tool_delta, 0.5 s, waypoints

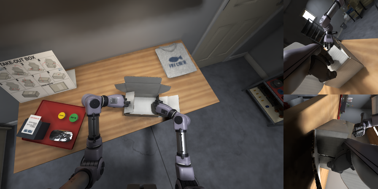R 122 765 240, -9 54 84, -100 -7 -6, 0, tips 13 40 123, 21 51 126, 5 52 125, -12 43 55, -28 41 51. L -117 696 207, 26 92 29, -97 24 10, 26, tips 15 -27 124, 22 -66 125, 5 -68 126, -11 -40 66, -27 -38 60. Base. Head 0 69. Camera 808, 0 93 37, 100 0 0

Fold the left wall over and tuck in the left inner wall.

R507500502500495498500t507530485i498480491m500486491r500499500l500500500 L516500534487476505499t500500500i500498501m500501499r500500499l500500500 B500500500 E501500
